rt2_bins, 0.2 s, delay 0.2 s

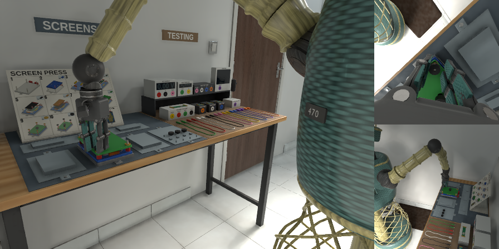R 692 -314 64, -1 0 -100, 92 -38 -1, 31. Base. Camera 487 412 349, -10 -95 -29, -99 10 3

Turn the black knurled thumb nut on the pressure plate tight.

0 128 128 128 128 128 128 187 128 128 128
